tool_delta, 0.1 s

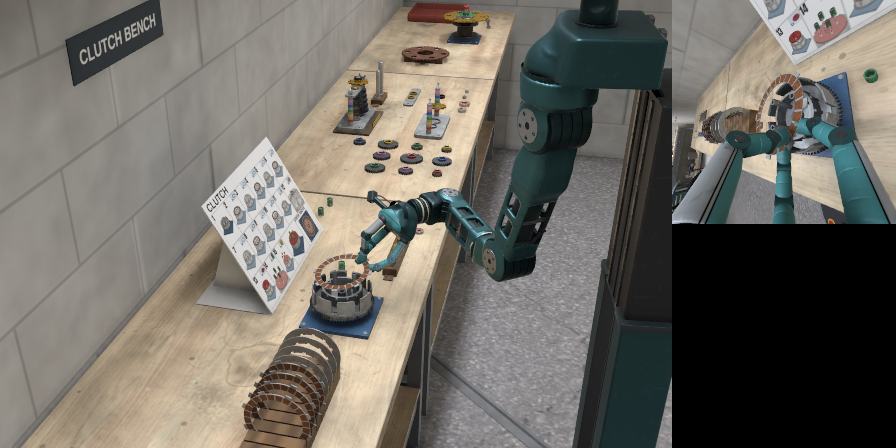R 46 921 1550, -71 59 -39, 51 81 28, 13, tips 0 -1 147, 19 11 153, -19 11 154. Base. Camera 1905, -1 47 88, 100 2 0

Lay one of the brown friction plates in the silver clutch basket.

R502507507499499499503t500518487i494498498m506498498
